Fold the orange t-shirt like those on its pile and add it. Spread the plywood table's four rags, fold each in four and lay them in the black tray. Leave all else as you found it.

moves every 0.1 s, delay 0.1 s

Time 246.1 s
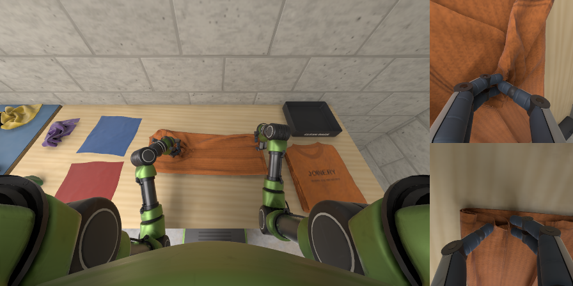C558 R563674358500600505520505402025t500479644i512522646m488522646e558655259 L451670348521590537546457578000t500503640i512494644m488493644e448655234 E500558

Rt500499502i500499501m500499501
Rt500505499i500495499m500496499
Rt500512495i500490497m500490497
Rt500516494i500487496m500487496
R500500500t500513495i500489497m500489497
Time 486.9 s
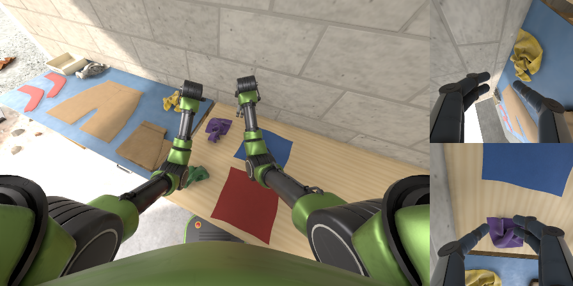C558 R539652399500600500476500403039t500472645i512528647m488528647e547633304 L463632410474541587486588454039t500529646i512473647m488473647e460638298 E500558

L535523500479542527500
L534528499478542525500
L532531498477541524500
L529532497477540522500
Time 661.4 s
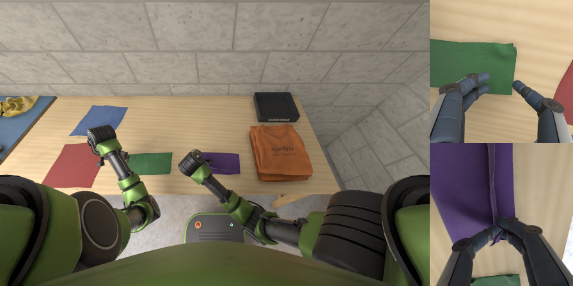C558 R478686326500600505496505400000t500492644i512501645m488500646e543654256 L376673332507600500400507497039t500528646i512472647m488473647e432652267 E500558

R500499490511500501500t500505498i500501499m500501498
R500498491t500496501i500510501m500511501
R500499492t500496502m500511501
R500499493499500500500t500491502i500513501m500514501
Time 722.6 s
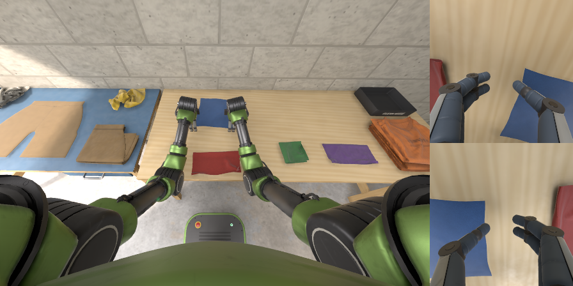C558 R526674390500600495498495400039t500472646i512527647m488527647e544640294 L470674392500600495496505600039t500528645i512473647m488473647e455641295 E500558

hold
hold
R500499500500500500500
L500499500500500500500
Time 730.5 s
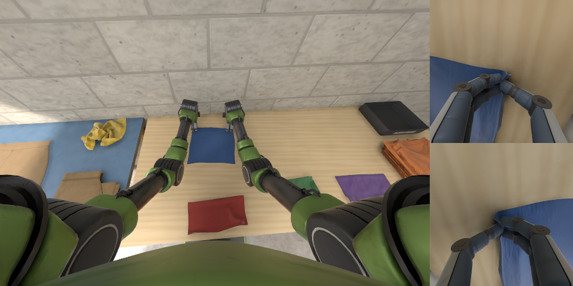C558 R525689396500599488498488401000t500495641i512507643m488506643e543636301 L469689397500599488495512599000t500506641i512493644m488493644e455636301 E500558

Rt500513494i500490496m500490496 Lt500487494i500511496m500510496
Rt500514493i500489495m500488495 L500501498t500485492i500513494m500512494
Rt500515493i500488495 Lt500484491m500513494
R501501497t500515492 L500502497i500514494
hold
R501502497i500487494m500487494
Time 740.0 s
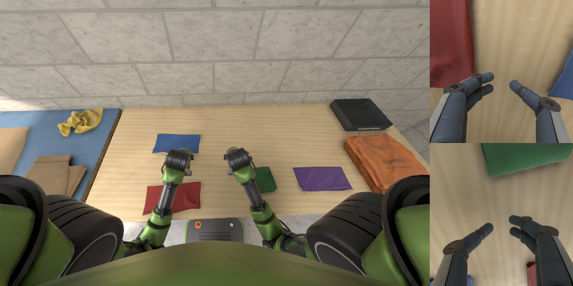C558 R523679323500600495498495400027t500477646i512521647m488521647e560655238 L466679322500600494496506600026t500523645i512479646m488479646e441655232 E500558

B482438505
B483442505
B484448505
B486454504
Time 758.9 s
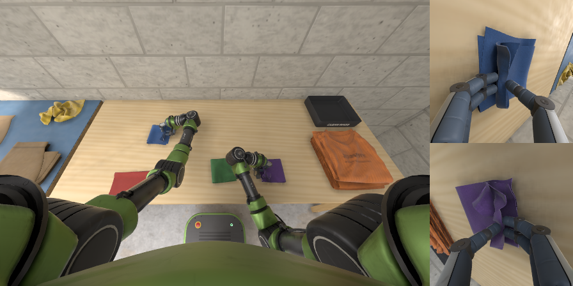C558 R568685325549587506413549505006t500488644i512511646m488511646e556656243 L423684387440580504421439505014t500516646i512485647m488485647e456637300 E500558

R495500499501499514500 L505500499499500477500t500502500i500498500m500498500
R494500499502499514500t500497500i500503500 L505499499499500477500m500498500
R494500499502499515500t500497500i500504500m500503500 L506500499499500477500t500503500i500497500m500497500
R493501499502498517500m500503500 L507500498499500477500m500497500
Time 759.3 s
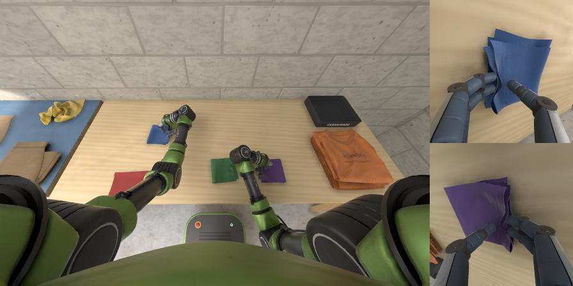C558 R566685325535593508406535505019t500481646i512517646m488517647e557656242 L425685387461592503408461506019t500519646i512483647m488483647e453638299 E500558

R492501499502498519500t500497500i500504500m500503500 L509501498499501477500t500503500i500496500m500497500
R490502499502498521500i500502500 L510501498499501477500
R489502498502498522500 L511501499499500477500
R488501498503498519500m500501500 L512501499500500481500m500499500
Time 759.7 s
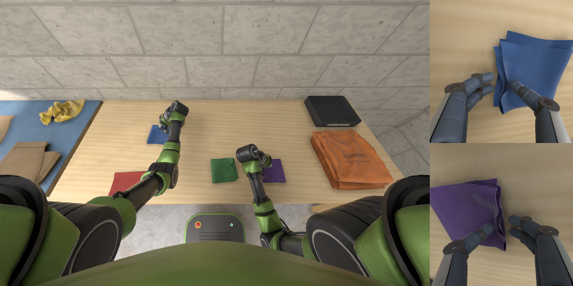C558 R563686325515598510401515503026t500478646i512521647m488520647e557656239 L428686387484599502401484507026t500522646i512479647m488480647e449639298 E500558

R487500498503498515500 L513500498500500485500
R486499499504498511500 L514499498500500488500
R486499499504498509500 L514498498500500490500
R486498498504499507500 L514498498500500492500
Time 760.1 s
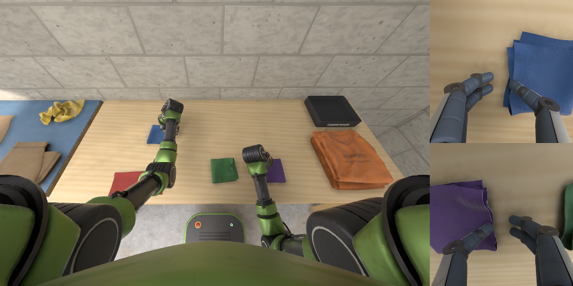C558 R558686325498599514400497501026t500478646i512521647m488521647e558655236 L433686387503600501400502507027t500522646i512478647m488479647e447639299 E500558

R486498498504499505500 L514497498501500495500
R486495499504500503500 L514495498
R487493499504500501500 L513492498
R490489499 L510489498501500500500
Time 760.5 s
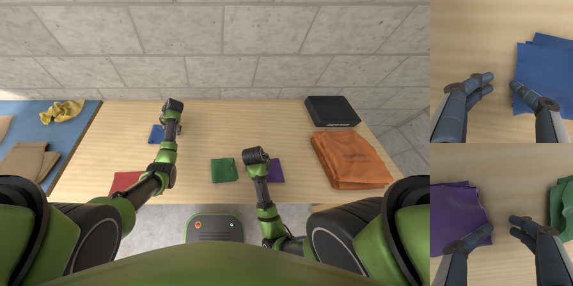C558 R554685325493598518400493500026t500478646i512521647m488521647e558655235 L437685386507600502400507507027t500522646i512478647m488479647e448639298 E500558

R493487499503500499500 L507487498501500501500
R495485499503500499500 L504485499
R497485499 L503485499
R498487499502500499500 L502486499501500501500
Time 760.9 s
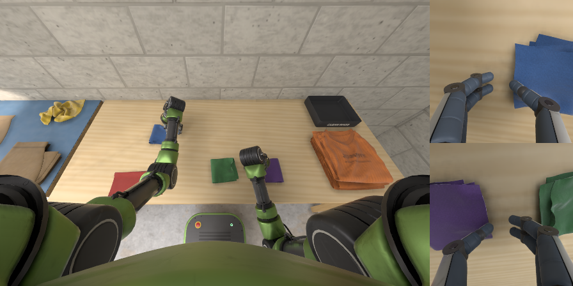C558 R552681325494598521400494500026t500478646i512521647m488521647e559655235 L439681386506600503400506507027t500522646i512478647m488479647e449639298 E500558

R499489499 L502489499
R499493499 L501493499
hold
hold
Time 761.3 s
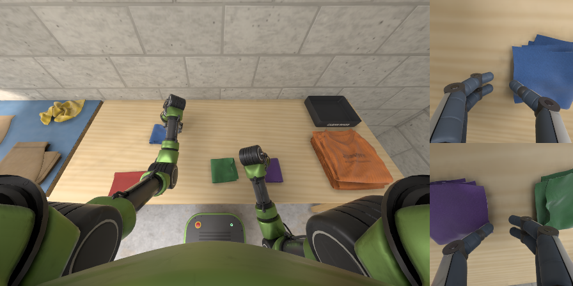C558 R551678325495597522400495500026t500478646i512521647m488521647e559655236 L440678386505600503400505507027t500522646i512478647m488479647e449639298 E500558

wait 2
R505499499499500499500t500499500i500501500m500501500 L496498498500500501500t500501500m500499500
R510498499498500498500t500498500i500502500m500502500 L491498497500500502500t500502500i500498500m500498500
R517498498496501496500 L483497496499499504500
R522497498495501494500t500497500i500503500m500503500 L478497495499499506500t500503500i500497500m500497500
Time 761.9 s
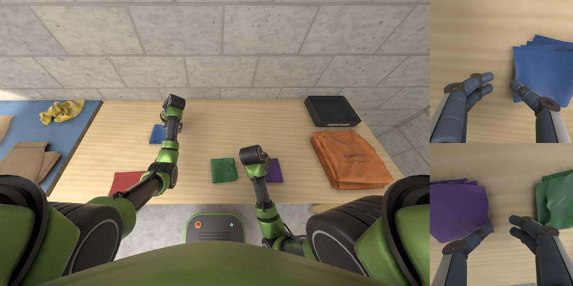C558 R552678325496598521400496500028t500477646i512522647m488522647e558655236 L439678386505600503400504507028t500523646i512478647m488478647e449639298 E500558

R525497498493501493500t500498500 L474497495499499507500t500502500
R527497498492501492500t500497500i500503500m500503500 L472497494499499508500t500503500i500497500m500497500
R528498498492501492500 L472498494499499508500
R528498498492501491500t500497500i500503500m500503500 L472498494499498509500t500503500i500497500m500497500
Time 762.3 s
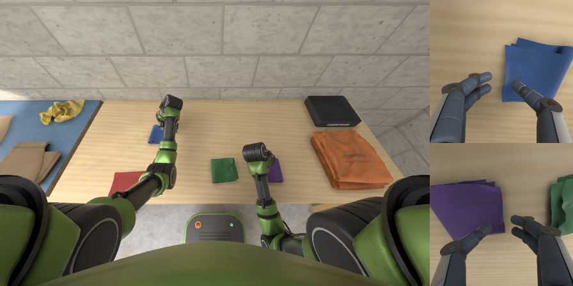C558 R560677325502599515400502501034t500474646i512524647m488525647e557656238 L431677385498600502400498506034t500526646i512475647m488475647e447639298 E500558

R528498498491501491500m500502500 L472499494499498509500m500498500
R528499498491501491500t500498500i500503500m500503500 L471499494499498509500t500502500i500498500m500497500
R528500498492501492500m500502500 L471499494500499508500m500498500
R528501498494501493500t500498500i500503500m500502500 L471500494500499506500t500502500i500498500m500498500
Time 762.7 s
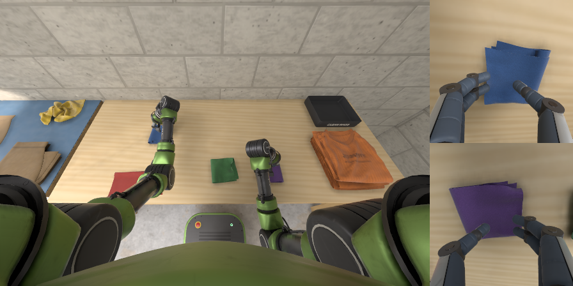C558 R569677324512599505401511501039t500471646i512527647m488527647e556656242 L422677383489599501401489504039t500529646i512472647m488473647e446640297 E500558

R527502498t500498500i500502500 L472502493500500504500
R527503498t500497500i500502500m500502500 L471504493t500503500i500497500m500498500
R526506498m500502500 L472506493
R526508497t500498500i500502500m500502500 L473508494m500498500
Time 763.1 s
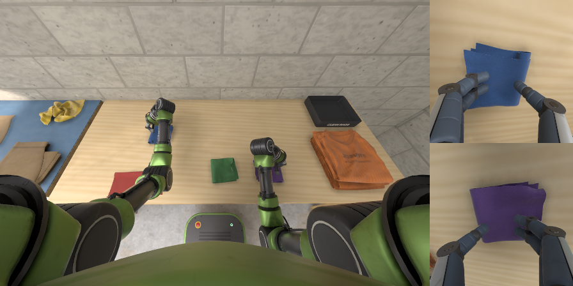C558 R577677323517599500401517502044t500469646i512530647m488529647e556656243 L413677381483599501401483503043t500531646i512471647m488471647e443641295 E500558

R524512498 L474511495t500501500
R521515498m500501500 L477514496
R516516498 L483515497
R510514499 L490514498
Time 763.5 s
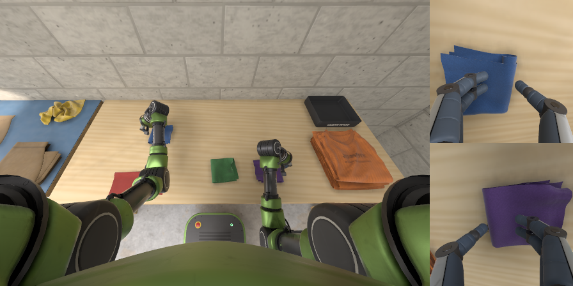C558 R585681323517598500402517502047t500467646i512531647m488531647e556656241 L405681380483599501402483504046t500532646i512469647m488469647e440642294 E500558

R505510499 L495510498
hold
L499502499
R501500499
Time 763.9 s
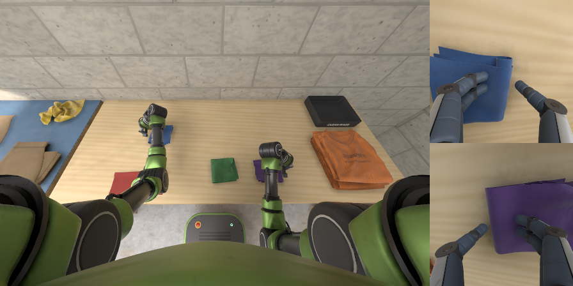C558 R588685323517598500402517501047t500467646i512532647m488531647e556656240 L402684380483599501402483504046t500532646i512469647m488469647e440642293 E500558

hold
hold
R502499499 L499499499
R503499499 L498499499
R505499499 L496499499
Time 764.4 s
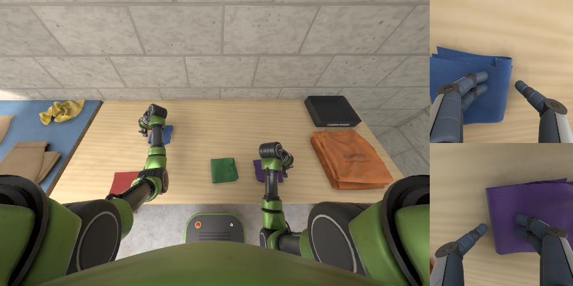C558 R588685323518598500402518502047t500467646i512532647m488531647e556656240 L402685380483599501402483504046t500532646i512469647m488469647e440642293 E500558

R507499500 L494499499
R508500500 L493499499
R509500500 L493499499
R509500499 L493499500
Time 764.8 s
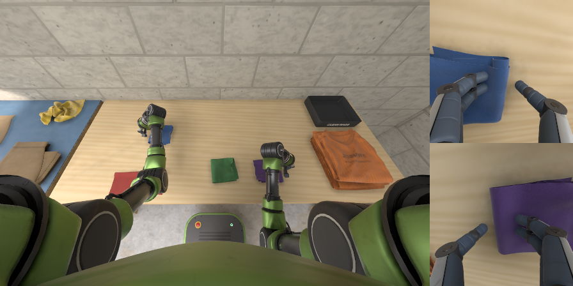C558 R590685323517598500402517502047t500467646i512532647m488531647e556656240 L400685380483599501402483504046t500532646i512469647m488469647e439642293 E500558

R509499499 L493499500
R508499499 L493499500
R507499499 L495499499
L497499499
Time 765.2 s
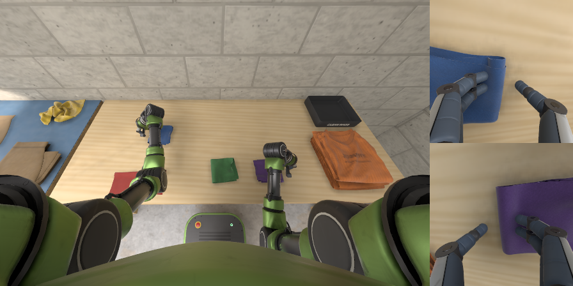C558 R593685323517598500402517502047t500467646i512532647m488531647e556656241 L398685380483599501402483504046t500532646i512469647m488469647e438642294 E500558

hold
hold
hold
R500501499 L499490497500500499500
L496481494500499497500
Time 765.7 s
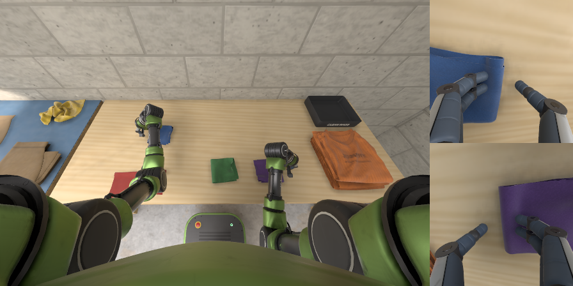C558 R594685323518598500402518502047t500467646i512532647m488531647e556656240 L397685380483599501402483504046t500532646i512469647m488469647e438642294 E500558

R501502499 L489473483500499494500
R502502499 L481472471500499492500
R503501499 L475478458500498492500
R503500499 L473485450500498493500
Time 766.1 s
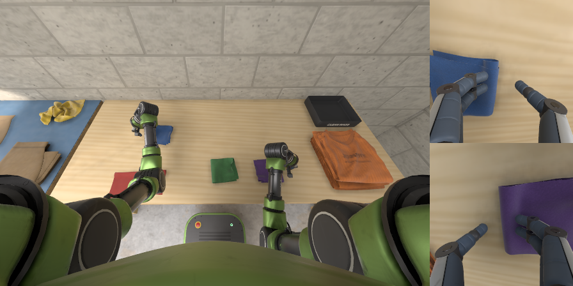C558 R594685323518598500402518502047t500467646i512532647m488531647e555656240 L395678376488599501401488503046t500532646i512469647m488469647e436642292 E500558

R504500499 L472491446500498495500
R504500499 L473494444499498496500
R505500499 L474496443499498496500
R505500500 L474496443
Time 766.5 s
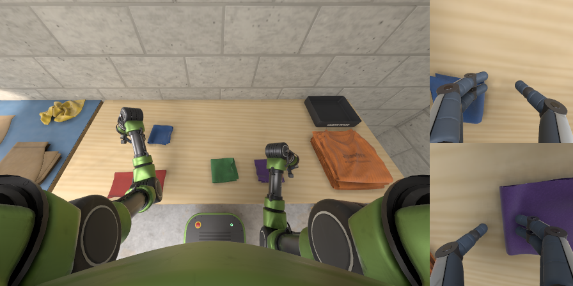C558 R595686323517598500402517502047t500467646i512532647m488531647e556656241 L385674358495600500400495500046t500532646i512469647m488469647e433648280 E500558

R505500500 L475497442500499497500
R504500499 L477498441500498497500
R504500499 L479500441500498496500
R504500499 L481502440500498496500
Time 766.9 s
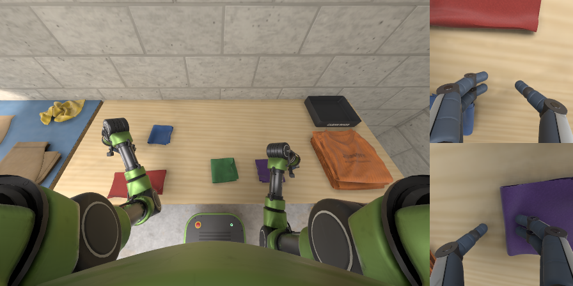C558 R596686323517598500402517502047t500467646i512532647m488531647e556656241 L377674340499600500400499499046t500532646i512469647m488469647e433652269 E500558

R504500499 L482506440500498496500
R505499499 L483510441500498496500
R505499499 L485515442499498496500
R505500499 L487518444499498496500
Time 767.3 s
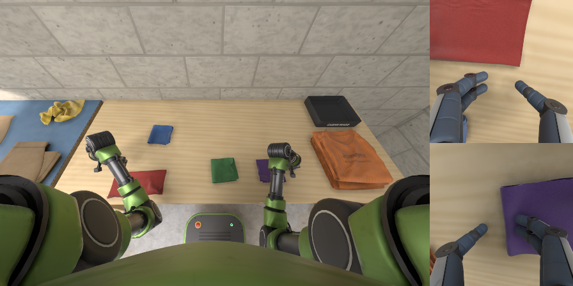C558 R597686323517598500402517501047t500467646i512532647m488531647e556656241 L372675324503600501400503497046t500532646i512469647m488469647e435654261 E500558

R504500499 L491518451
L494516461500499498500
L497511475
R501500500
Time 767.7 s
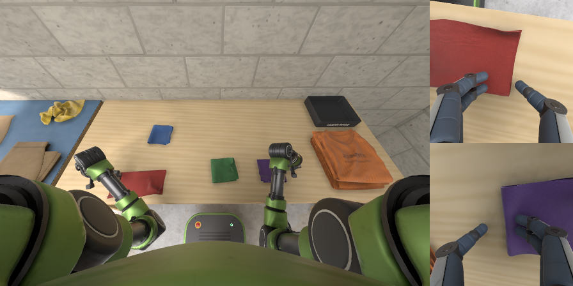C558 R599686323517598500402517502047t500467646i512532647m488531647e556656242 L369681309507600500400507495046t500532646i512469647m488469647e439655252 E500558

L500502495
hold
hold
hold
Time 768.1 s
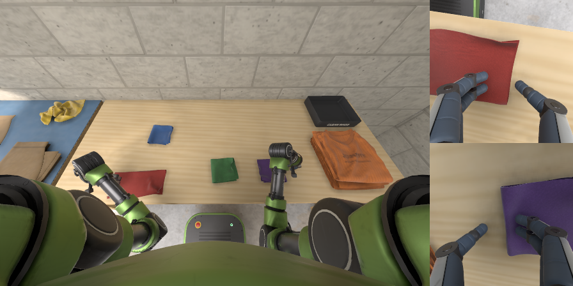C558 R599686323518598500402518502047t500467646i512532647m488531647e556656242 L368683306507600500400507495046t500532646i512469647m488469647e440655251 E500558

R501498499500500501500 L501501499
R500496499500500502500t500501500i500499500m500499500 L501502499
R500493499500500504500 L501505499
R499491499500500506500 L501507499
R498491499500500509500t500504499i500497499m500497499 L501509499
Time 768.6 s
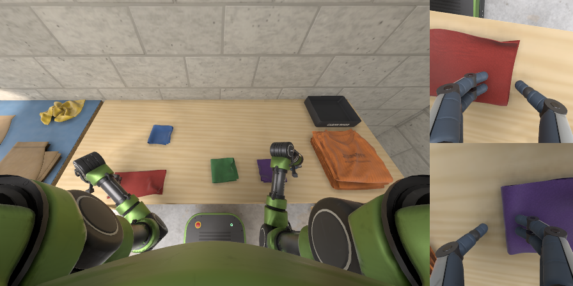C558 R599684323514599500401514501046t500468646i512531647m488531647e556656243 L368684306507600500400507495046t500532646i512469647m488469647e441655250 E500558

R496493500500500511500t500503500i500497500m500497500 L502510499
R494495500500499513500t500506499i500496499m500495499 L501510499
R493497501500498514500t500501500i500498500m500499500 L501509499
R493498501500498513500 L500507499
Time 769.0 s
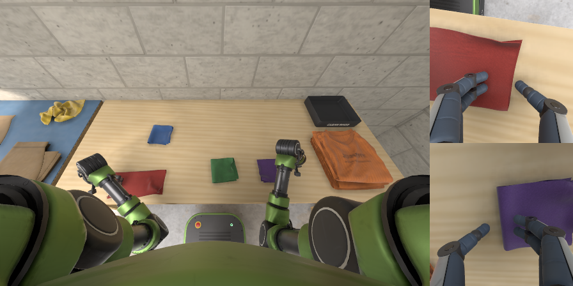C558 R597682323503600500400503501038t500472645i512528646m488527646e556656245 L368687306507600500400507495046t500532646i512469647m488469647e441656249 E500558

R494499500500499510500
L501504499500500499500t500501500
hold
hold
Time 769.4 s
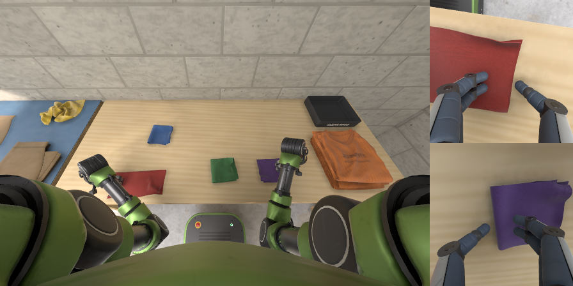C558 R595682324493600500400493500039t500472645i512528646m488528646e556656247 L368688306507600500400507495046t500532645i512469647m488469647e441656249 E500558

Lt500501500
hold
Lt500502501
Lt500501501i500501500m500501500
L501503499500500500500t500497500i500504499m500504499
Lt500493499i500507498m500507498
L502503499t500486497i500511497m500511497
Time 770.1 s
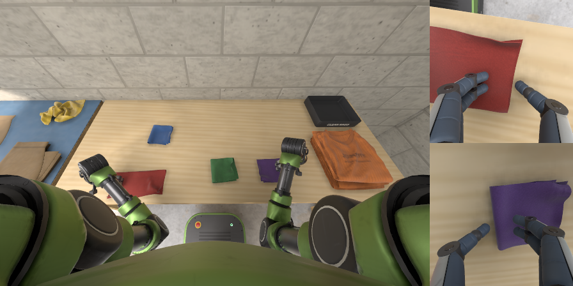C558 R595682324493600500400493500039t500472645i512528646m488528646e557656247 L368688306506600500400506495044t500532645i512471647m488471647e442656249 E500558

Lt500485497i500511498m500510498
Lt500483495i500513497m500513497
L502501499t500505503i500496502m500496502
L501500499500500499500
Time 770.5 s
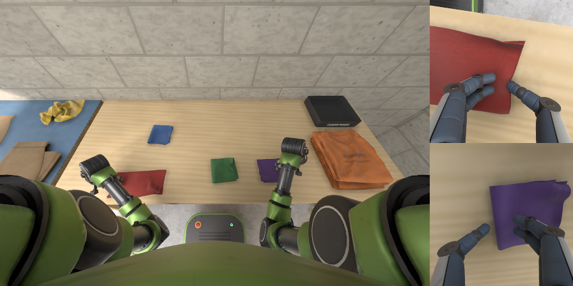C558 R595682324493600500400493500039t500472645i512528646m488528646e557656247 L369689306506600500400506495015t500515641i512484644m488483644e442656249 E500558

Lt500510504i500492503m500494503
L501501500500500499500t500508503i500495502m500497501
L501502500t500505502i500499500
L501502500500500498500t500500501i500503499m500502499
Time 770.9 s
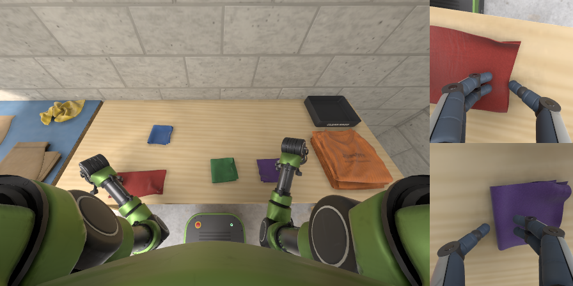C558 R595682324493600500400493500039t500472645i512528646m488528646e556656247 L369688306507600500400507495028t500521644i512476647m488477646e442656249 E500558

Lt500494499i500507498m500506499
L501503499t500487495i500513496m500512496
L502503499500500498500t500484494i500513496m500513496
Lt500483493i500514495m500514495
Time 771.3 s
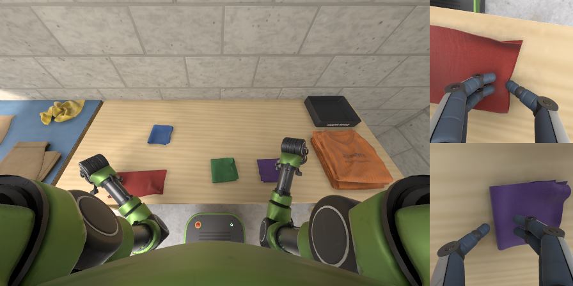C558 R595682324493600500400493500039t500472645i512528646m488528646e557656247 L370689306508600500400508495007t500510641i512487643m488486643e442656249 E500558

L502500499i500511497m500511497
L501499499501500498500t500492497
L501500499t500492497i500509498m500508498
L501500500500500498500
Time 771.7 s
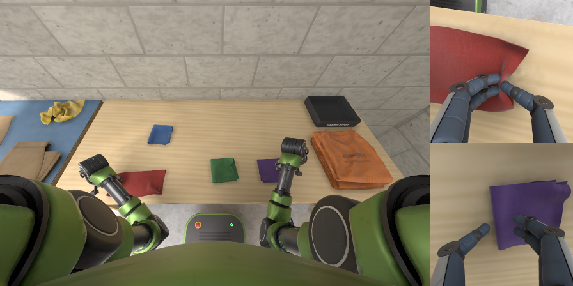C558 R595682324493600500400493500039t500472645i512528646m488528646e557656247 L370689306510600501401510495000t500507640i512490643m488490643e442656249 E500558

L501501500500500498500t500489496i500510497m500509497
Lt500488495i500511496m500511497
L501501499m500511496
Lm500510496
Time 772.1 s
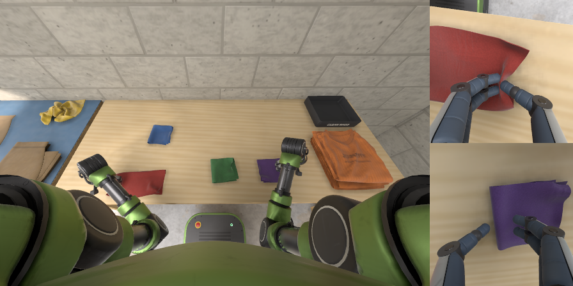C558 R595682324493600500400493500039t500472645i512528646m488528646e557656247 L370688306512599501401512495000t500506641i512490644m488491644e441656250 E500558

Lt500490496i500510497m500509497
Lt500486493i500513495m500512495
L502502499t500485493
Lt500484492i500514494m500513494
L503502499
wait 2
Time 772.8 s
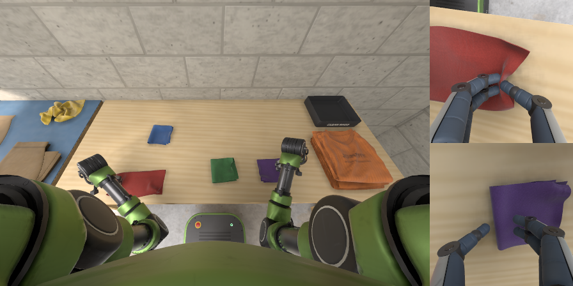C558 R595682324493600500400493500039t500472645i512528646m488528646e557656247 L371688306512599501401512495000t500506641i512490644m488491644e441656249 E500558

Li500515494
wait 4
L502499499
L503496499500500501500
L505492499500500502500
L506487499500500503500m500514494
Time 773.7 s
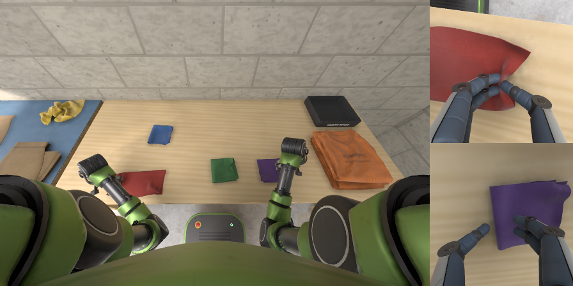C558 R595682324493600500400493500039t500472645i512528646m488528646e557656247 L371688306512599501401512495000t500506642i512491645m488491644e442656249 E500558

L508484500500500505500i500515493
L509483500500500507500t500485492
L510484500500500507500i500515493
L511485499500500507500
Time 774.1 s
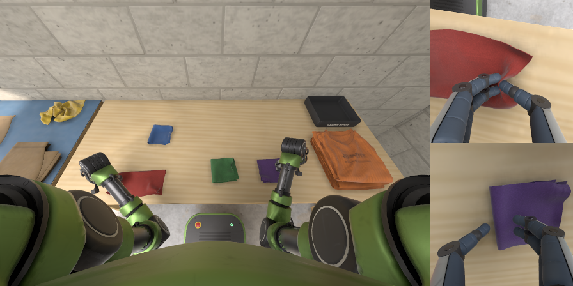C558 R595682324493600500400493500039t500472645i512528646m488528646e557656247 L373684306507600501400507495000t500505641i512491645m488492644e443656248 E500558

L510487500499500506500
L508490500499500505500
L505494500
L503497499
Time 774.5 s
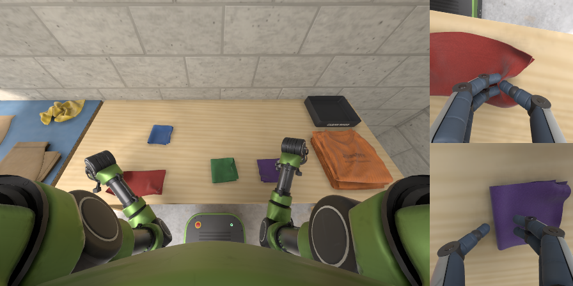C558 R595682324493600500400493500039t500472645i512528646m488528646e557656247 L376680306500600500400500495000t500505641i512491645m488492644e445656246 E500558

hold
hold
hold
L503496500500500502500
L507492500501500504500
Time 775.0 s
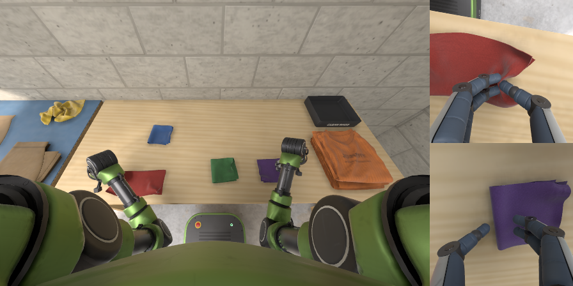C558 R595682324493600500400493500039t500472645i512528646m488528646e557656247 L377679306498600500400498495000t500505641i512491645m488492644e446656245 E500558

L513488500501500507500
L517485500500500509500
L521484500500500511500
L524485501500500511500
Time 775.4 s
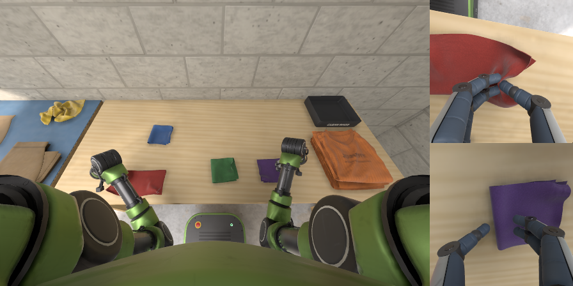C558 R595682324493600500400493500039t500472645i512528646m488528646e557656247 L380676306492600500400492494000t500505641i512491645m488492644e448656243 E500558

L525486501501500511500
L526488501501500511500
L527490501501500510500
L528492501500500510500
